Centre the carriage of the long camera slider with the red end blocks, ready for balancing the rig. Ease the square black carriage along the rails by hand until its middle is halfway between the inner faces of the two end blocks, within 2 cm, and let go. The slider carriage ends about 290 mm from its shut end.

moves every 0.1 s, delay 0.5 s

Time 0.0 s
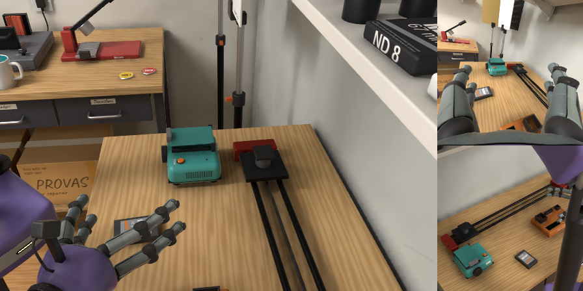C536 R467596347535508593592477468126t518426647i518574647m482574647r482426647e395531316

hold
R504499502499501501500t500506500i500494500m500494500r500506500
R510497504498504503500t500512500i500489500m500489500r500511500
R516495509497506505500i500489500m500489500r500511500
R521495515496508507500t500509499i500489499m500489499r500511499
R525495522495510509500t500506500i500489500m500489500r500511500
R526496528495512510500t500505500i500489500m500489500r500511500
R525497533494513511500t500506500i500490500m500490500r500510500
R522499536494514511500t500507500i500496500m500496500r500504500
R519500538494514511500t500508500i500496500m500496500r500504500
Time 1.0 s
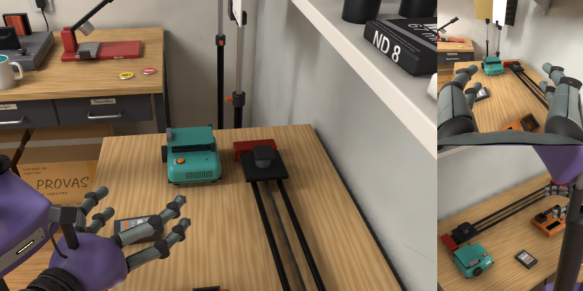C536 R474595350542515590590483461106t518439647i518561647m482561647r482439647e396527322

R517502538493513511500t500499500i500495500m500495500r500505500
R515503539493513511500t500508501i500480499m500480499r500520499
R514504540494513511500t500501500i500499500m500499500r500501500
R513505540494513511500t500507500i500495500m500495500r500505500
R513506540494514511500t500500499i500510500m500510500r500490500
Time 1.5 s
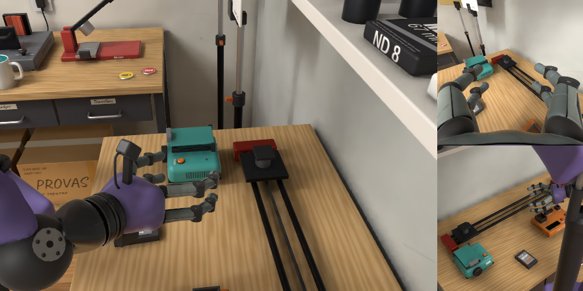C536 R488594368557534575581496441085t518449647i518549647m482549647r482451647e396515340

R512507540493513511500
R511507540493513511500
R511507536494512510500
R509507530495510509500
R508507526496509507500
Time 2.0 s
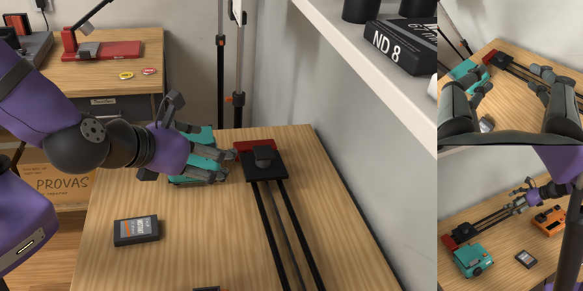C536 R497598389563554555564504423071t518454647i518541647m482542647r482459647e395509358

R507507524497508506500
R507506522497508506500
R507506520497507506500
R506506520497507506500e507504533
R508508521497508506500e508507535
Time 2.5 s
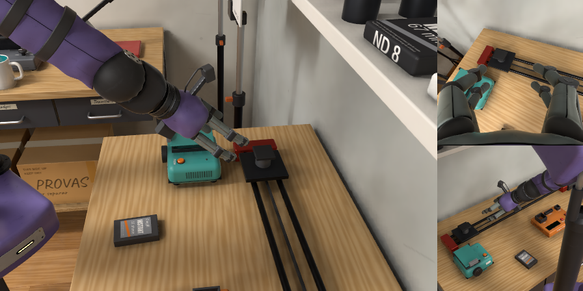C536 R503603407561570536546506411079t518453646i518547647m482547647r482453647e400508369

R510511524496509507500e511511542
R512513528495510508500e513515546
R513514526495510508500
R514516523495510508500
R514516517496509507500
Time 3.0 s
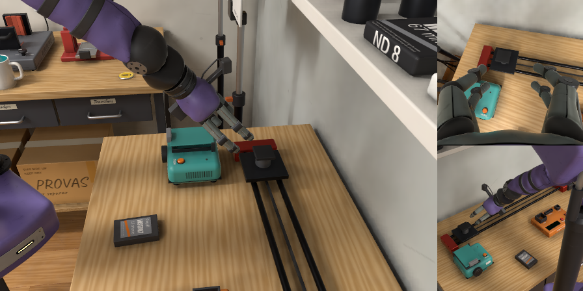C536 R507607418557579524532506406079t518453646i518548647m482548647r482453647e405510388

R514514512497506505500
R511511506499503503500
R508508504
R504504502
hold
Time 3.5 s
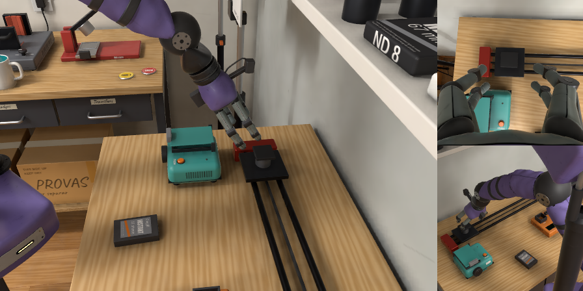C536 R515615430547588508515501401079t518453646i518548647m482548647r482453647e414521410

hold
hold
R501507505t500503500i500498500m500498500r500502500
R504514510t500506500i500495500m500495500r500505500
R507520511
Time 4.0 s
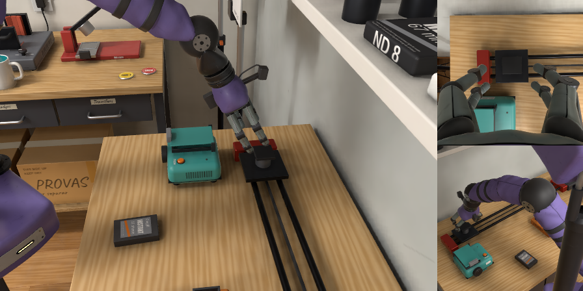C536 R519619432544589506512500401079t518453646i518548647m482548647r482453647e418525413

R509523509500500499500t500505500i500495500m500495500r500505500
R510522505t500504500i500495500m500495500r500505500
R509519502i500494500m500494500r500506500
R509520503t500508499i500488499m500487500r500512499
R509523503t500509499i500488498m500486501r500512498
R507522504t500512498i500484497m500482501r500516497
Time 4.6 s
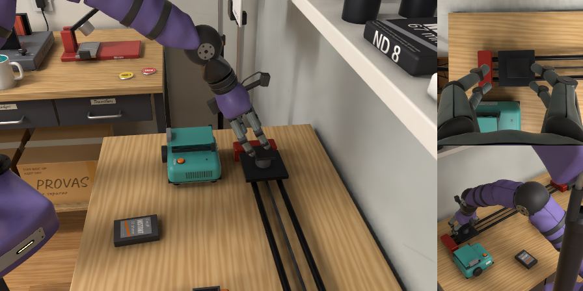C536 R522627436545589506512500401068t518458646i518543647m482543647r482457647e422531417

Rt500512498i500485497m500481502r500515497
Rt500511498i500487498m500481503r500513498
Rt500509499i500490498m500483504r500510498
Rt500508499i500491499m500488502r500508499
Rt500493503i500514507m500507505r500490504
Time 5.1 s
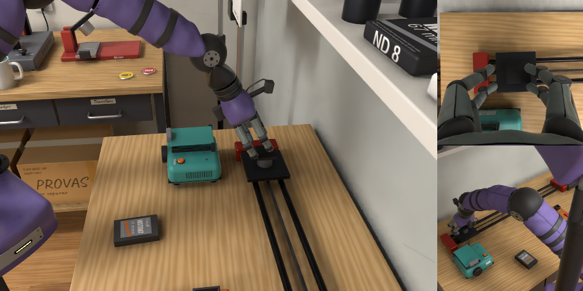C536 R524629436546589502510497401043t518469645i518529645m482536640r482471645e424535420

Ri500518508m500513505
Ri500522508m500515505
Ri500521507m500513504
R503509499i500520507m500510502r500498500
Ri500519507
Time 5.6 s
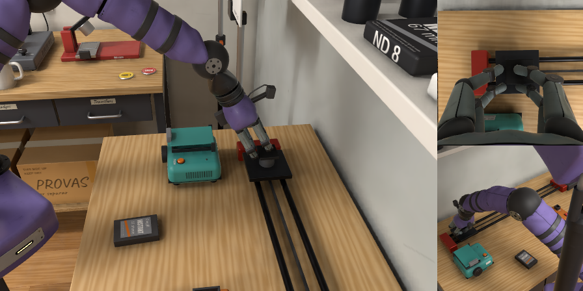C536 R525632436546589504511499401015t518482644i518513640m482517643r482485643e426535419

Ri500517506
Rm500501500
Ri500514505m500498500
Rm500496499
R503511499m500494499
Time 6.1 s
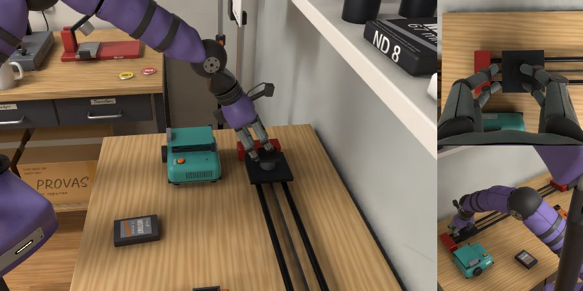C536 R524631437547588505511499401038t518473647i518527645m482533648r482473647e425535419

R501508499m500493499
R500503498501499503500t500496500i500517504m500496499r500496500
R498498494t500491500i500523502m500502499r500491500
R497493491501500503500t500486500i500527499m500510499r500486500
R499491487t500487500i500523496m500514499r500487500
R501491484i500501497m500509499
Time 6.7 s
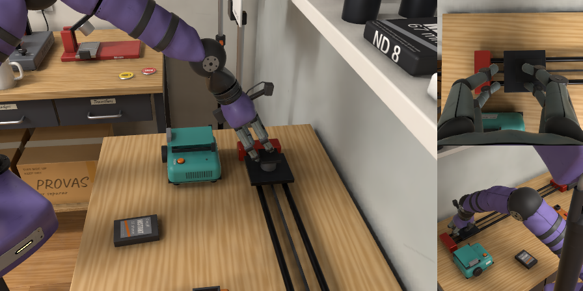C536 R524631437547588504511499401041t518473647i518530647m482534648r482473647e425534419

R502495487501500501500i500490498m500504500
R503498492i500486500r500498500
R502500497500499501500i500491500
hold
R500500500
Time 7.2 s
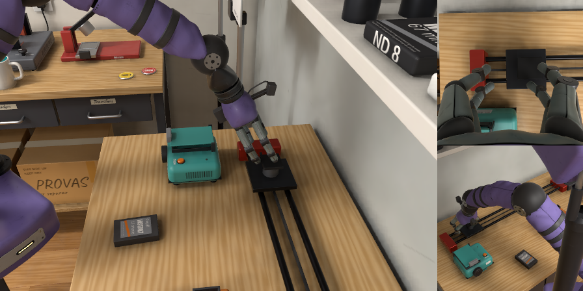C536 R524628430545589505511500401085t518457647i518558647m482543647r482458647e424531414

R501500498
R501500497
R501499492
R502500488499501499500
R504504487
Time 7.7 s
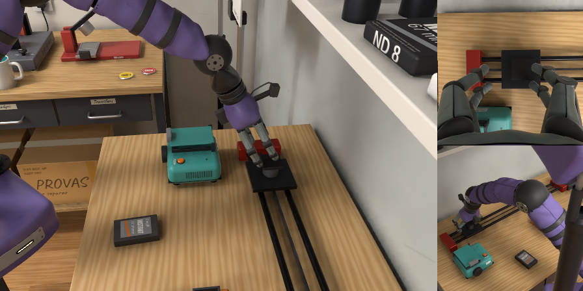C536 R524627429543590505512500401072t518456647i518544647m482544647r482457647e425531413

R506510490499501499500t500503500i500498500m500497500r500503500
R507513494t500505500i500495500m500495500r500504500
R506512499500500499500
R504510501i500495500m500495500r500505500
R503508501t500507499i500490499m500490499r500511499
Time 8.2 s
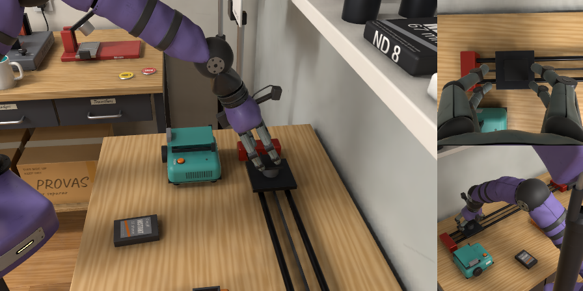C536 R526628425544590504511499401072t518456647i518544647m482544647r482457647e426531411

R502503501t500501500i500499500m500500499r500501500
Rt500499500m500502500r500498500
R500500499
Rt500503500i500496500m500497500r500504500
Rt500510500i500492500m500490500r500506500
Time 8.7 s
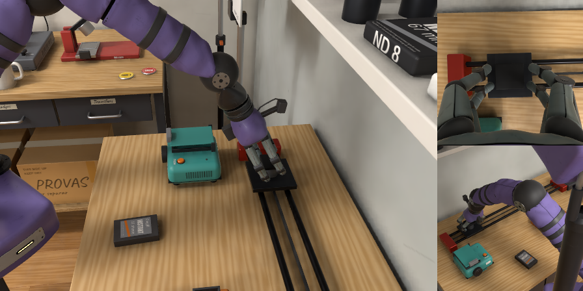C536 R529634423545589504510499401059t518462647i518538647m482537647r482463647e430535412

Rt500504500i500497500m500497500r500503500
Rt500504499i500493499m500493499r500507499
Rt500507498i500488497m500489497r500513497
Rt500513497i500481495m500482496r500519495
hold
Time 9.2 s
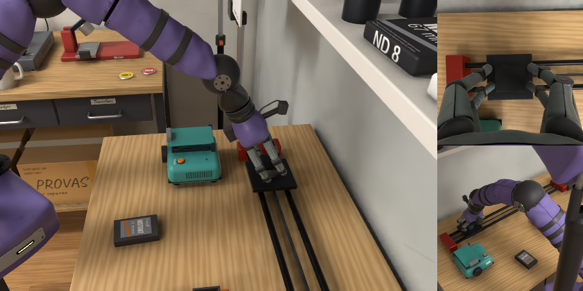C536 R529634423545589504510499401053t518465647i518535647m482535646r482466647e430535411

Rt500513497i500481496m500490498r500510498
R499499500t500513497m500494499r500506499
hold
Ri500481495
hold
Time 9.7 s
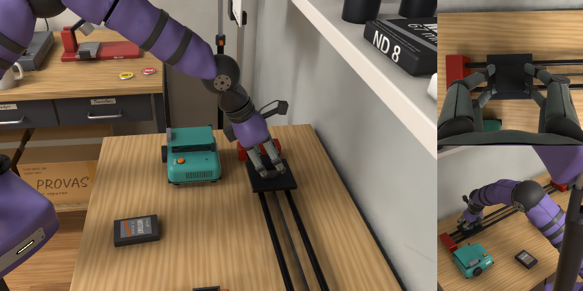C536 R529634423545589504510499401045t518469646i518530646m482521644r482480644e430535411

hold
R500499496t500512498i500482496r500505499
R501499491
R502499484
R502499479
R503499473t500511497i500485496m500497499r500504499
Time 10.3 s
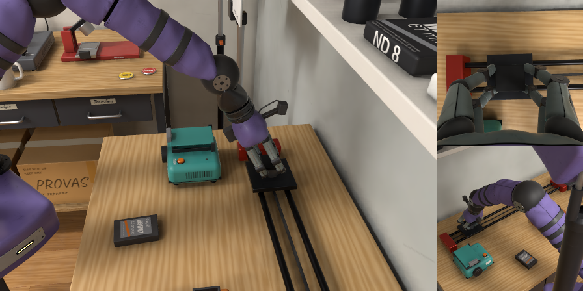C536 R529634423545589504510499401044t518470646i518530646m482520644r482480644e430535412

R504499468t500510498i500485497r500503500
R504499466i500486497m500498500r500502500
R504499467
R504499467
R505499466t500509498i500487497m500498499
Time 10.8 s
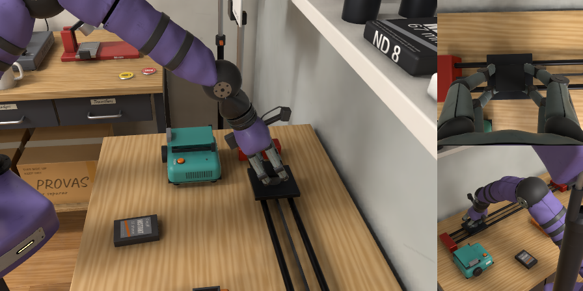C536 R530634414545589504510499401045t519469647i518530646m482520644r482480645e432533405

R505499466r500502499
R504499466i500488497
R504499467
R505499466i500487497
R505499467
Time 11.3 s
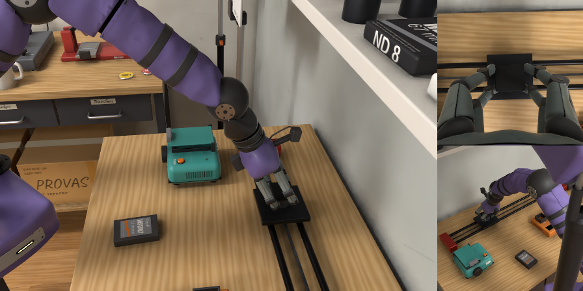C536 R532634395545589504510499401045t519469647i518530647m482521645r482479645e435532393

R504499467t500510498i500486497m500497499r500503499
R504499471r500504499
R504499474
R503499479
R502499484
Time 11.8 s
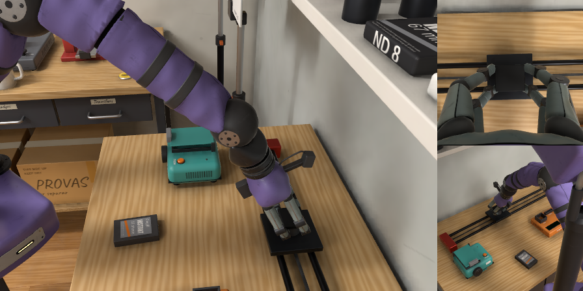C536 R534634376545589504510499401045t519469647i518530647m482521645r482479645e437533381

R502499489
R501499492
hold
Ri500487497r500502499
hold
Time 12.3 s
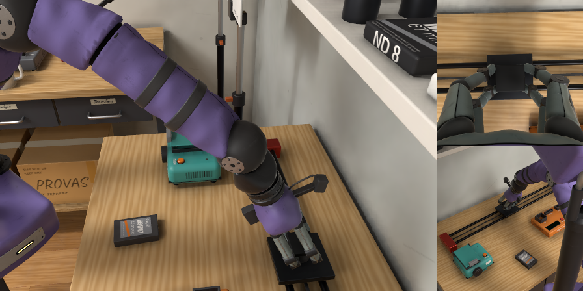C536 R536634363545589504510499401045t519469647i518530647m482521645r482480645e438534373

hold
Rt500505499i500493499m500499500r500501500
Rt500501500i500499500m500499500r500501500
Rt500499500i500501500m500501500r500499500
Rt500498500i500501500m500502500r500498500
Rt500498500i500502500m500502500r500497500
R500500500t500497500i500502500m500503500r500497500
R500500500t500492500i500508500m500514501r500485501
Rt500493500m500517501r500485501
Rt500496500i500505500m500513501r500487501
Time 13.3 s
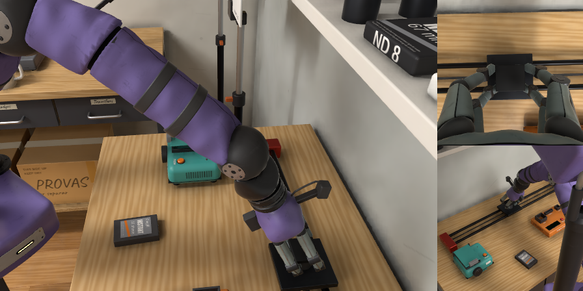C536 R536634361545589504510499401048t519468647i518532647m482523645r482478645e438534372

hold
hold
hold
R498497500t500495500i500505500m500506500r500494500
R495491499t500489500i500511500m500511500r500488500
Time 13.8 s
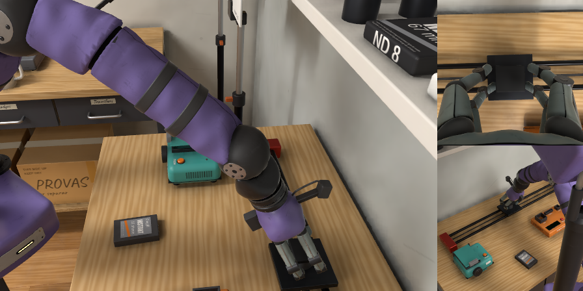C536 R536634361545589504510499401063t519460647i518539647m482538646r482464646e438534372

R491483499t500484500i500516500m500516500r500483500
R487477498500500501500t500487500i500513500m500513500r500486500
R482472498500500502500
R477469497500500502500
R472468497
R469470497500499502500
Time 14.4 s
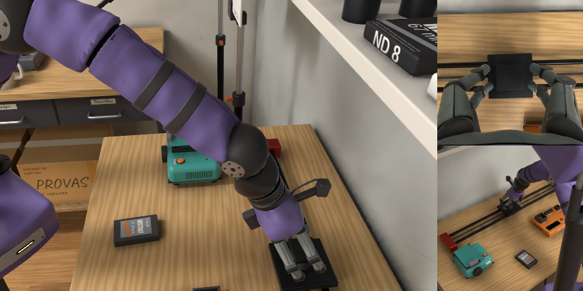C536 R535632361545589504510499401076t519453647i518546647m482546647r482454646e435531372

R469474496
R470479495500500502500
R473485496
R479490497500500502500
R487495498
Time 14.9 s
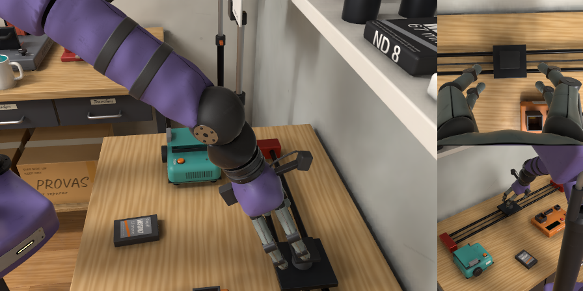C536 R522616360543590504510499401097t519443647i518556647m482556647r482443646e421519373

R495498499
hold
hold
hold
hold
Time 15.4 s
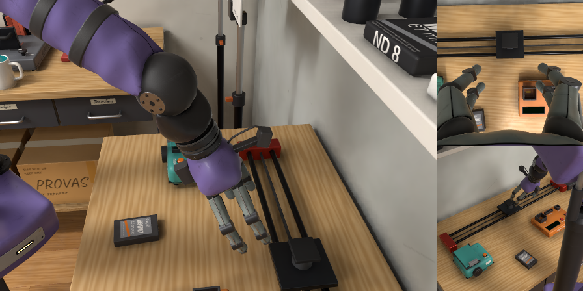C536 R508607358541591504511500401097t519443647i518556647m482556647r482443646e410512373

hold
hold
hold
hold
hold
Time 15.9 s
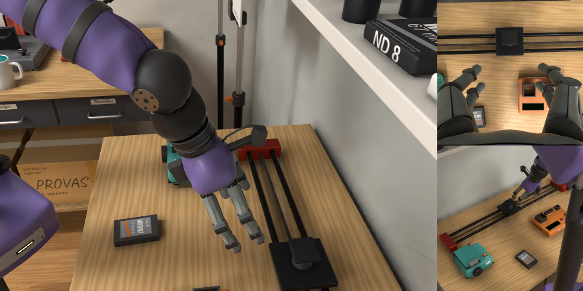C536 R507607358540591504511500401097t519443647i518556647m482556647r482443646e410512373

hold
hold
hold
hold
hold
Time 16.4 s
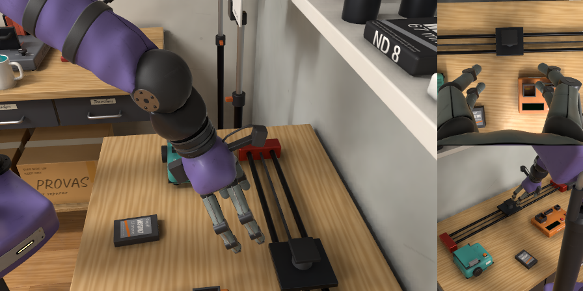C536 R507607358540591504511500401097t519443647i518556647m482556647r482443646e410512373

done
